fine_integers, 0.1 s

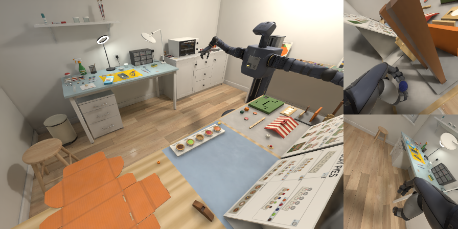R 311 -519 171, 0 0 -100, 93 -37 0, 39, tips 15 20 125, 23 74 126, 6 74 126, -10 40 66, -21 39 60. L 223 830 15, 0 4 -100, -100 -6 0, 31, tips 15 -23 125, 24 -68 126, 6 -70 125, -10 -40 66, -21 -39 60. Base. Camera 1464 977 621, -34 -75 -57, -90 43 -3
31061,-51919,17112,-26016,-17566,32,3930,1530,1961,12485,2334,7385,12597,601,7396,12557,-1009,4037,6595,-2128,3874,5950,22342,82991,1549,-22641,21407,470,3119,1466,-2298,12455,2405,-6835,12588,615,-6999,12526,-1020,-4028,6585,-2119,-3933,5988,0,0,0

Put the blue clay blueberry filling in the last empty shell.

31059,-51935,17096,-26018,-17566,31,3944,1524,1894,12486,2330,7380,12599,598,7401,12553,-1003,3971,6586,-2070,3882,5875,22224,83000,1387,-22650,21421,514,2151,1466,-2798,12455,2405,-6135,12588,615,-6499,12526,-1027,-4030,6535,-2085,-3936,6005,-11,-1,-2
